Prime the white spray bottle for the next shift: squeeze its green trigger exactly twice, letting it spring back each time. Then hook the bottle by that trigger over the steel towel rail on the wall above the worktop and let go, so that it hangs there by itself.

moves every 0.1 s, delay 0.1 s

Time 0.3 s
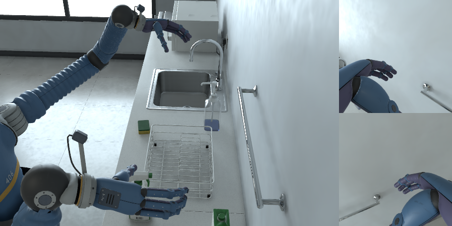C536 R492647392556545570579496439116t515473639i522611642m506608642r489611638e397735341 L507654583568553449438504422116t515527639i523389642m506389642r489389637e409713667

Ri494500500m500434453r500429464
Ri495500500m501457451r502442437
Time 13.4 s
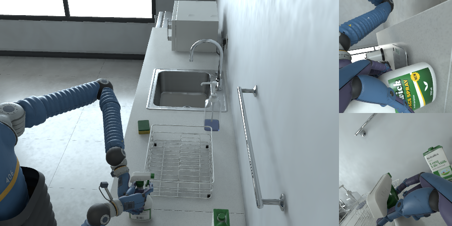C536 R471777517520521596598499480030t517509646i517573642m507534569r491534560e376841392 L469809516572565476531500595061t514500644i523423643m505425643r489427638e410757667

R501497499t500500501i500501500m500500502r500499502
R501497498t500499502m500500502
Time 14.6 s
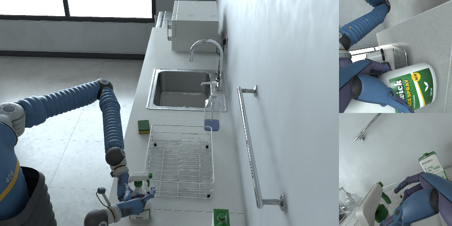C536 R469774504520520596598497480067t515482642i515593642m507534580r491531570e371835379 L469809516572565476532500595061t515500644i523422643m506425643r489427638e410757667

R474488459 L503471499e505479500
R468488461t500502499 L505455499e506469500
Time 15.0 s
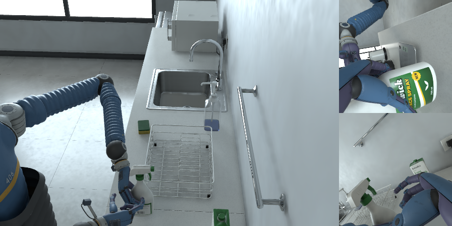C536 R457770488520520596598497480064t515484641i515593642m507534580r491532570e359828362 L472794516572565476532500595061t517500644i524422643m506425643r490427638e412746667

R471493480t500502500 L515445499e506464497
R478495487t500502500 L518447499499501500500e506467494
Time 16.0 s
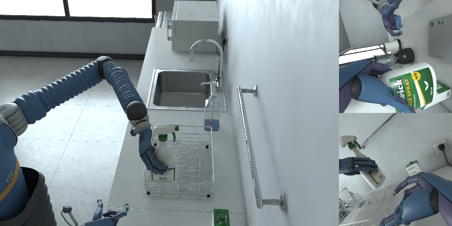C536 R447768481520520596598497480058t515491642i515593642m507534580r491532570e348824354 L498745514572564474534501594061t516499644i522422643m506425643r490427638e419720659

L535458498e515492482
L537460498e517492479
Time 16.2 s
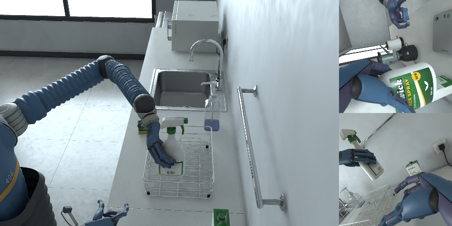C536 R447768481520520596598497480058t515490641i515593642m507534580r491532570e348824353 L506737514572564473534501594061t516499644i522422643m506425643r490427638e422718655

L539464498500500499500e517492478
L542468498e519495475
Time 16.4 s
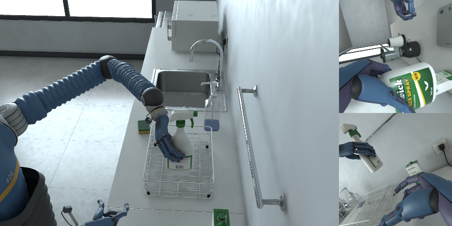C536 R447768481520520596598497480059t515490641i515593642m507534580r491532570e348824354 L515730513572564473534501594061t516499644i522422643m506425643r490427638e425716651

L543473498e519499475
L542481498e519501474
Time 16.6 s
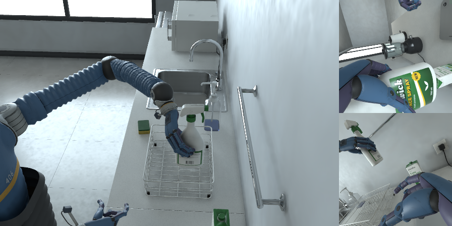C536 R447768481520520596598497480059t515490641i515593642m507534580r491532570e348824354 L524725513572564473535501594061t516499644i522422643m506425643r490427638e429715646

L539487498e518503475
L537492499e517506476
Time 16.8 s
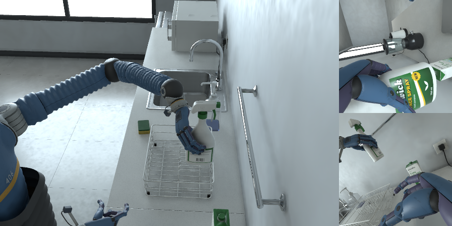C536 R447768481520520596598497480059t515490641i515593642m507534580r491532570e348824353 L533722512572564473535501594061t516499644i522422643m506425643r490427638e433716641

L535493499499500499500t498467502i498524493m500512496e516505476
L532494499e515503476
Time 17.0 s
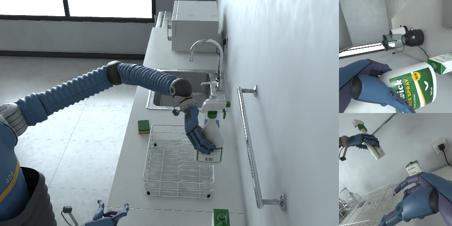C536 R447768481520520596598497480059t515490641i515593642m507534580r491532570e348824353 L542722512572564473535501594060t516499644i522422643m506425643r490427638e436716636

L529496499e514505477
L522495499e511504481
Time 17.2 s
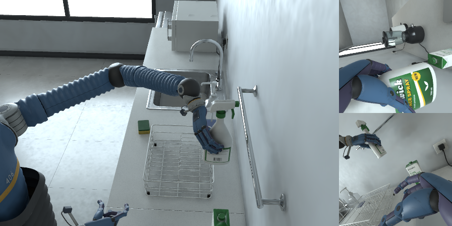C536 R447768481520520596598497480059t515490641i515593642m507534580r491532570e348824353 L548722511572564472535502594060t516498645i522422643m506425643r490427638e439717632

L514496500e508502486
L505497501
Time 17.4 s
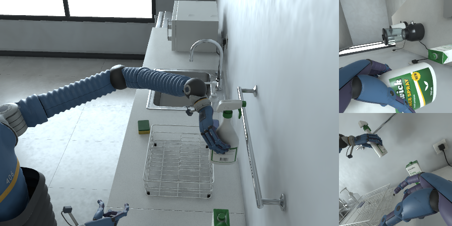C536 R447768481520520596598497480059t515490641i515593642m507534580r491532570e348824353 L552722511572564472535501594060t516498645i522422643m506425643r490427638e440717629

hold
hold
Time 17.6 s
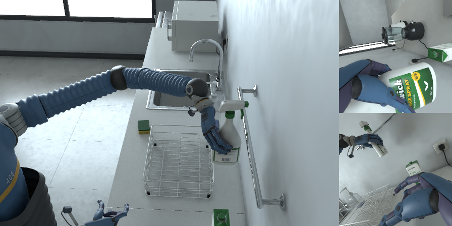C536 R447768481520520596598497480059t515490641i515593642m507534580r491532570e348824353 L553721511572563472535501594060t516498645i522422643m506425643r490427638e440717629

hold
hold
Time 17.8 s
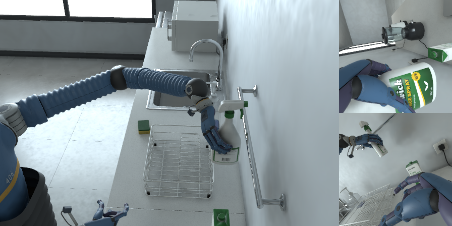C536 R447768481520520596598497480059t515490641i515593642m507534580r491532570e348824353 L553722511572563472535501594060t516498645i522422643m506425643r490427638e440717629

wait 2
R498498502 L497495502
hold
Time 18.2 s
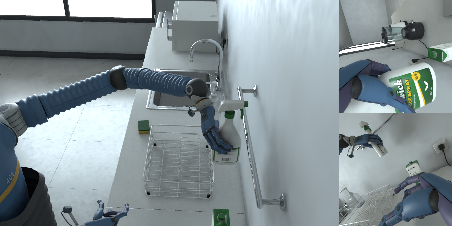C536 R447768481520520596598497480059t515490641i515593642m507534580r491532570e348824354 L553722511572563472535501594060t516498645i522422643m506425643r490427638e440717629

hold
hold
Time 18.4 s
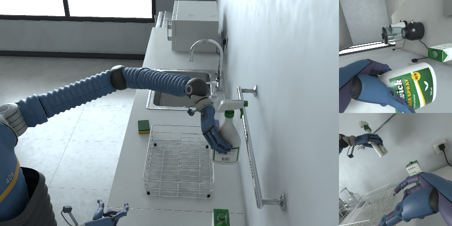C536 R447768481520520596598497480059t515490641i515593642m507534580r491532570e348824354 L553721512572563472535501594060t516498645i522422643m506425643r490427638e440717629

L507497502501501500500
L515497502
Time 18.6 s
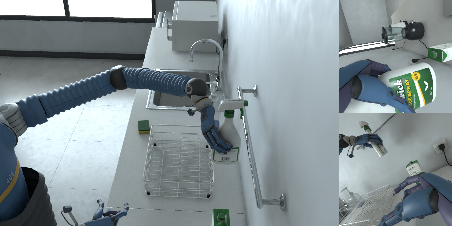C536 R446768481520520596598497480059t515490641i515593642m507534580r491532570e348824354 L554721512572563472535501594060t516498645i522422643m506425643r490427638e441718628

L517500500t498467502i499524494
L513503499
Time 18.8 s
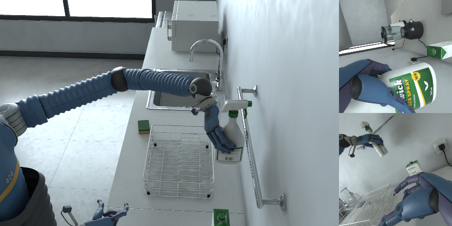C536 R447768481520520596598497480059t515490641i515593642m507534580r491532570e348824354 L558722512572564472536501593059t516498645i523422643m506425643r490427638e443719625

L507505500500500500500
L502506501t498467501e504506494
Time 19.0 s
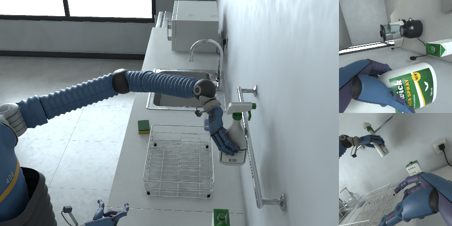C536 R447768481520520596598497480059t515490641i515593642m507534580r491532570e348824354 L561724512572564472536501593058t515497646i523422643m506425643r490427638e443720624

L499507501e502505497
L498508502e502505498
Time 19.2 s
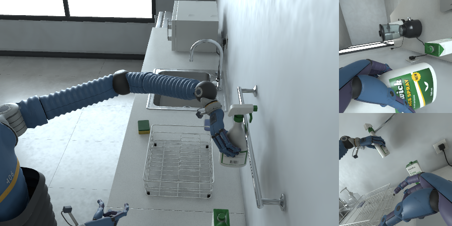C536 R447768481520520596598497480059t515490641i515593642m507534580r491532570e348824354 L561726512572564472536500593058t515496646i523422643m506425643r490426638e443721624

R499499501 L498508501e502507498
L499506501e502507498
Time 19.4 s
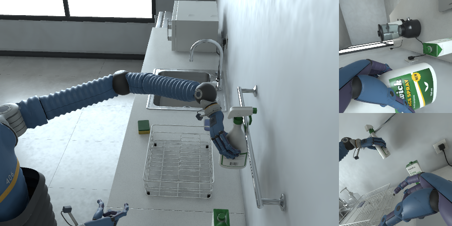C536 R447768481520520596598497480059t515490641i515593642m507534580r491532570e348825354 L561729512572564472536500593058t515496646i523422643m506425643r490426638e443722624

Re501499501 L499504501e502505497
L498503501e502505497
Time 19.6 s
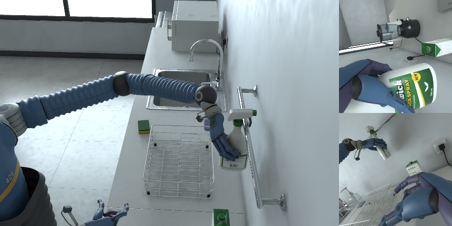C536 R447767481520520596598497480059t515490641i515593642m507534580r491532570e348824354 L561730512572564472536500593058t515496646i523422643m506425643r490426638e443722624

L498503501e502507496
Re503500501 Lt501468501e502502496
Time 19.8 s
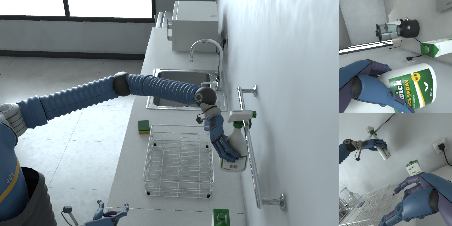C536 R447768481520520596598497480059t515490641i515593642m507534580r491532570e349825354 L561731512572564472536500593058t514496646i523422643m506425643r490426638e443723624

hold
hold
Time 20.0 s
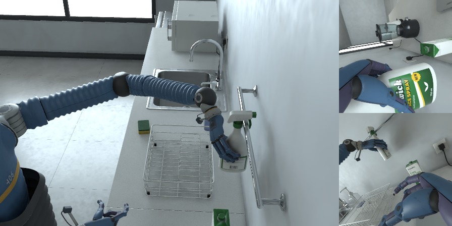C536 R447767481520520596598497480059t515490641i515593642m507534580r491532570e349825354 L561732512572564473535500594057t516495646i524422643m506425643r490426638e443723624

L499499501t499476501i498518496m500509498r500506499
L499500501t500492501i499506499m500503499r500502500
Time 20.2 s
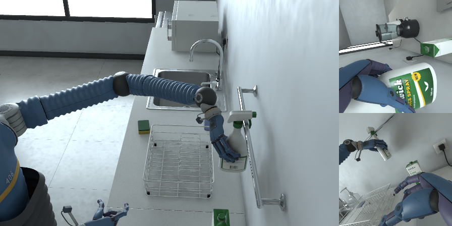C536 R447768481520520596598497480059t515490641i515593642m507534580r491532570e348825354 L561732512572564472535500593058t515496646i523422643m506424643r490426638e443723624

Lt500500501i501500500m500500499r500499500
Lt499501501i500500499m500500499
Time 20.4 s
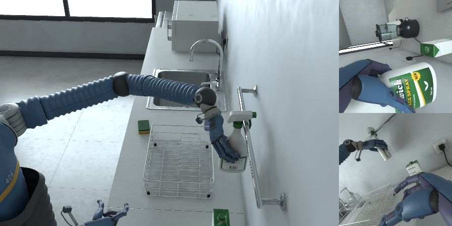C536 R446768481520520596598497480059t515490641i515593642m507534580r491532570e348825354 L561732512572564472536500593060t516496646i524420643m506423643r490425639e444723624

Lt499501498i499500500m499500500r500499499
L498498501t499501497i499500500m500499500r500499500
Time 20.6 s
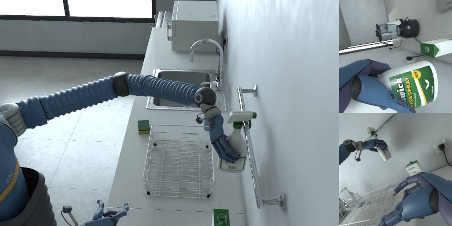C536 R447768481520520596598497480059t515490641i515593642m507534580r491532570e348825354 L561732512572564472536500593062t515498646i523420643m506423643r490425638e444723624

R499498501 L490492502t500504498i500497500m500497500r500497500
L480485502t500506499i500492499m500492499r500492500
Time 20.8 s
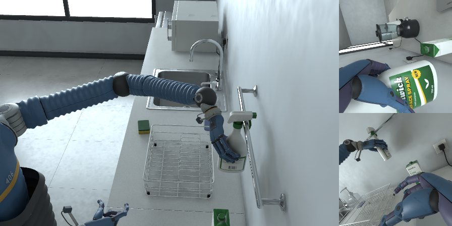C536 R447768481520520596598497480059t515490641i515593642m507534580r491532570e348825354 L560731512572564472535501593067t515502643i523419643m506421643r490423638e443723625

L473481502t500518497i500485498m500486499r500487499e492489513
L470482503t500522496i500484499m500483499r500483499
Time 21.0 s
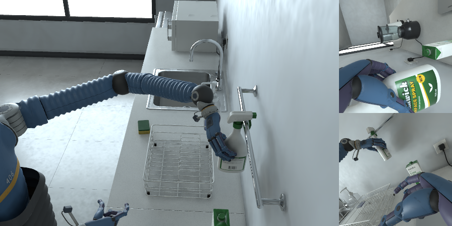C536 R447768481520520596598497480059t515490641i515593642m507534580r491532570e349825354 L555727512572564472535500593082t515509643i523410642m506414642r490416638e441720629

L462486504t500518496i500487500m500484500r500481499
L455488507m500490500r500486500e484494527
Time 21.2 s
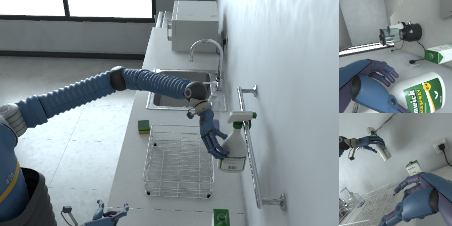C536 R446768481520520596598497480059t515490641i515593642m507534580r491532570e349825354 L548724512572564472535500594107t515523640i523400642m506402642r490403637e438719633

L449490510m500495500e480492531
L448491512e479494531
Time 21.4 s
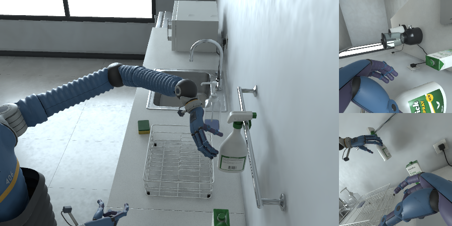C536 R447767481520520596598497480059t515490641i515593642m507534580r491532570e349824354 L537722514572564473535500594113t515526639i523398642m506398642r490396638e434716640

L453495512t500499500e481499527
L462496510t500498501e484499521
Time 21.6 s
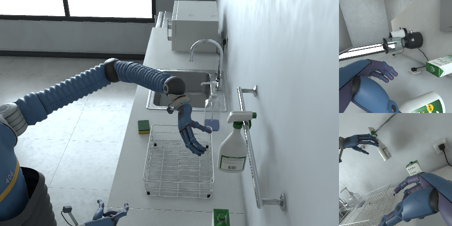C536 R446768481520520596598497480059t515490641i515593642m507534580r491532570e348824354 L527721517572563473535500594114t515526639i523398642m506397642r490396638e429715647

L472498508t500498501e488499515
L481499505t500498501e492501510
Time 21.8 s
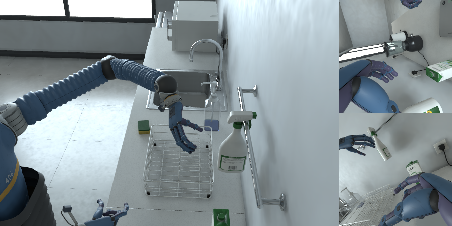C536 R447768481520520596598497480059t515490641i515593642m507534580r491532570e348825354 L521721518572564472535500594112t515525640i523398642m506397642r490396638e426715650

L490498502t500497501
hold
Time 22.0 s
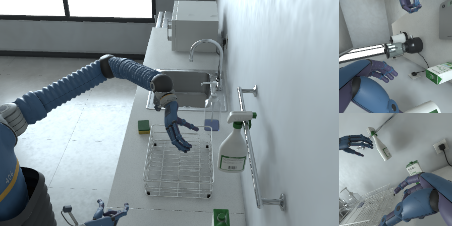C536 R447768481520520596598497480059t515490641i515593642m507534580r491532570e349825354 L519721519572564472535501594111t515523640i523398642m506397642r490396638e424715652

L498498500t500498501
Lt500498501
hold
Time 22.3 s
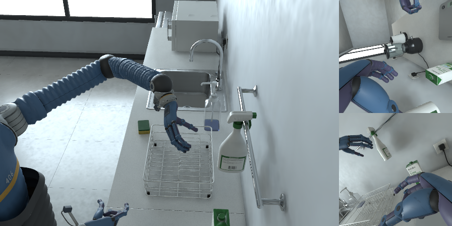C536 R447768481520520596598497480059t515490641i515593642m507534580r491532570e349825354 L519721519572564472535501593109t515522641i523398642m506397642r490396638e424715652

hold
hold
L499499499
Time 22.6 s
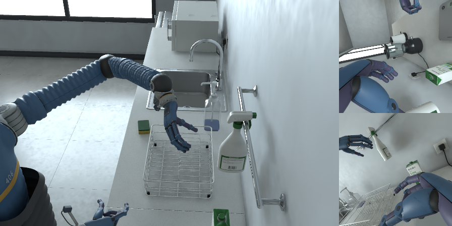C536 R447768481520520596598497480059t515490641i515593642m507534580r491532570e349825354 L519721519572564472536501593108t515520641i523398642m506397642r490396638e424715652

hold
L498498499
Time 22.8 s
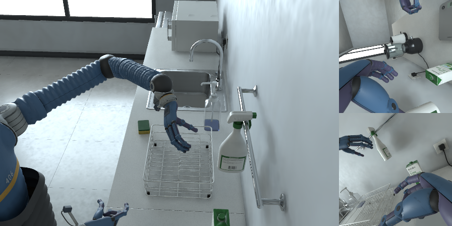C536 R447768481520520596598497480059t515490641i515593642m507534580r491532570e349825354 L519721519572564472536501593108t515520641i523398642m506397642r490396638e425715652

hold
hold
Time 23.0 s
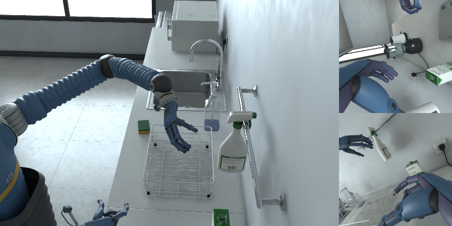C536 R447768481520520596598497480059t515490641i515593642m507534580r491532570e349825354 L518721519572564472536501593108t515520641i523398642m506397642r490396638e425715652

hold
hold
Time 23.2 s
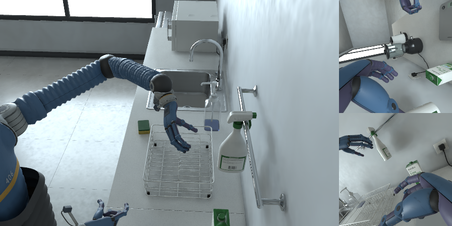C536 R447768481520520596598497480059t515490641i515593642m507534580r491532570e349825354 L518721519572564472536501593107t515520641i523398642m506397642r490396638e425715652

hold
hold
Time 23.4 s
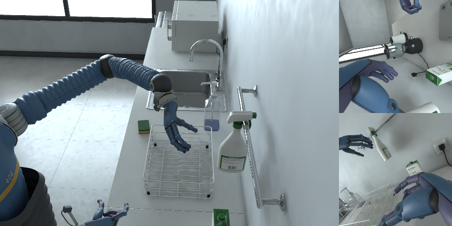C536 R447768481520520596598497480059t515490641i515593642m507534580r491532570e349825354 L518721519572564472536501593107t515520641i523398642m506397642r490396638e425715652

hold
hold
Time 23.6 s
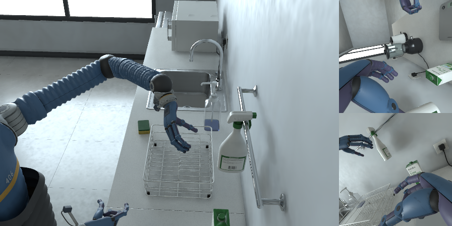C536 R447768481520520596598497480059t515490641i515593642m507534580r491532570e349825354 L518721519572564472536501593107t515520641i523398642m506397642r490396638e425715652

hold
hold
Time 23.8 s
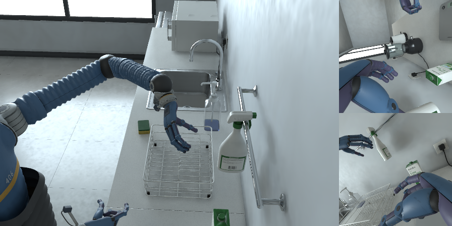C536 R447768481520520596598497480059t515490641i515593642m507534580r491532570e349825354 L518721519572564472536501593107t515520641i523398642m506397642r490396638e425715652

done
